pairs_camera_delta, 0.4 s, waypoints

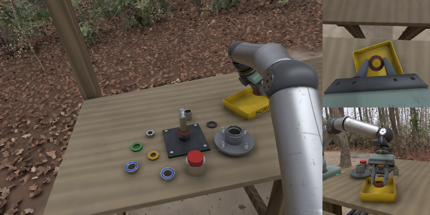R 419 -75 887, 59 59 55, 28 50 -82, 43. Base. Camera 539, -13 -83 -54

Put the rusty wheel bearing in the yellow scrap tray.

position x=+5 y=+33 z=+22 rotation rx=-0.2 ry=+0.0 rz=+0.0 grip=-15 | base forward=+0 left=+0 turn_left=+0.0
